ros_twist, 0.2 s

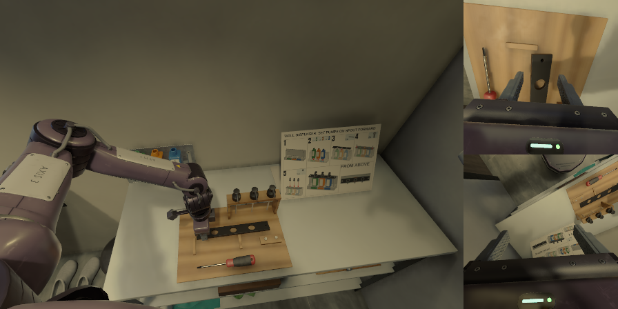R 413 -302 598, 0 0 -100, 0 100 0, 110. L 416 209 68, 1 1 -100, 92 39 1, 58. Base. Head 16 47. Camera 132 22 814, 65 19 -73, 28 -96 0

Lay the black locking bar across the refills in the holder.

right_twist: {linear: {x: 0.000, y: 0.000, z: 0.000}, angular: {x: 0.00, y: 0.00, z: 0.00}}
right_gripper: {position: 0.110}
left_twist: {linear: {x: 0.002, y: 0.003, z: -0.095}, angular: {x: 0.00, y: 0.00, z: 0.00}}
left_gripper: {position: 0.058}
cmd_vel: {linear: {x: 0.000, y: 0.000}, angular: {z: 0.00}}
head: {pan: 0.00, tilt: 0.00}
